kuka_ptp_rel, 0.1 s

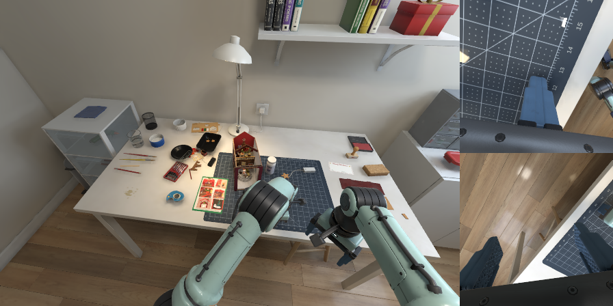R joints -38 34 4 77 -23 77 47, 357 70 246, 0 0 -100, 0 100 0, 94. L joints -17 42 -38 91 9 41 123, 418 266 15, 0 0 -100, -63 -78 0, 0. Torso joints 283. Camera 6 66 820, 44 58 -69, 80 -61 0

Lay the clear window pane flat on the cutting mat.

L: PTP_REL {A1 -0.04, A2 0.29, A3 0.09, A4 -0.52, A5 -0.02, A6 0.27, A7 0.02}
